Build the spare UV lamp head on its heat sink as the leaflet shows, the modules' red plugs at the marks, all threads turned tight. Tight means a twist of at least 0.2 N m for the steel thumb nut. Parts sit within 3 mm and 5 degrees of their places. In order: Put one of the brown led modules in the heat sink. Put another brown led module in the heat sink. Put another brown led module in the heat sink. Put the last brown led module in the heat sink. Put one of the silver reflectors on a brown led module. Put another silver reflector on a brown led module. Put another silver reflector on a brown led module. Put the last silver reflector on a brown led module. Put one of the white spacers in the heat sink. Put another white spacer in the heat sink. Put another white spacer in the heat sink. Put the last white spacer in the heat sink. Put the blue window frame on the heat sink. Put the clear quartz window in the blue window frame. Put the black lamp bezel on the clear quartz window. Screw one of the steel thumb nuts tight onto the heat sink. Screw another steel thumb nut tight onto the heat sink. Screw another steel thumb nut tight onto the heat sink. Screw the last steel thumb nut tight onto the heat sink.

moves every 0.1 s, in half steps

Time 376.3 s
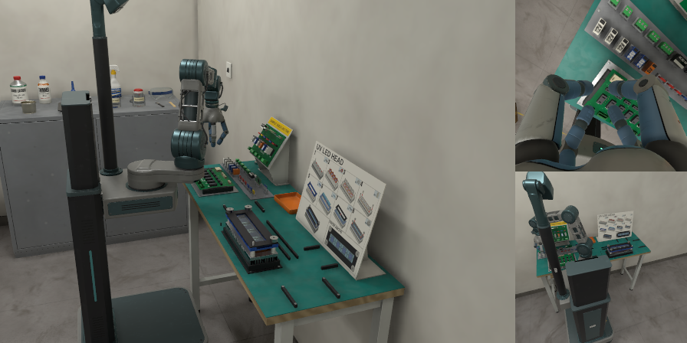C521 R450664766500600500520500402038t500471658i528500657m500528657r471500657e440577698

R519504540500482500500t500486500i515500500m500515500r485500500
R527506559500458500500t500480500i521500500m500521500r480500500
R532508567500436500500i517500500m500517500
R533508569500422500500
R533508571500416500500
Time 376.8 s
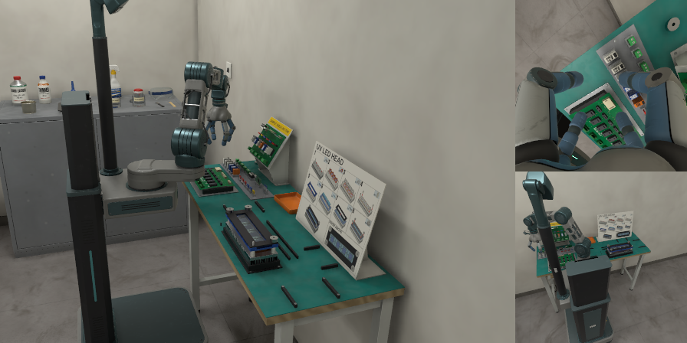C521 R457666781500600499559500419078t500451658i548500657m500548657r452500657e444582713

R539508570502418500500
R549508573502426500500
R571508570502452498500
R592508563502478498500
R610506541
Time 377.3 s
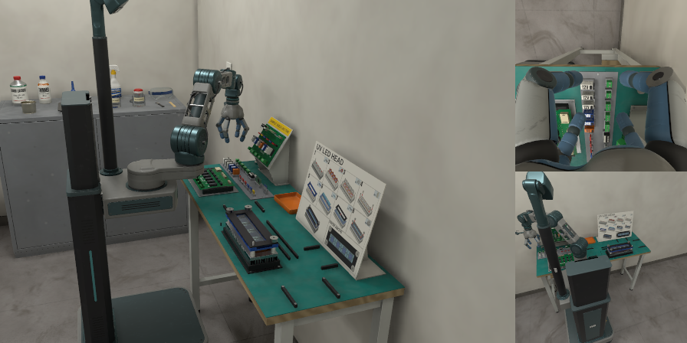C521 R473668799500600499592500461080t500451658i549500657m500549657r451500657e451592731

R615506518
R591514505e543540521
R559520503
R528514501
hold
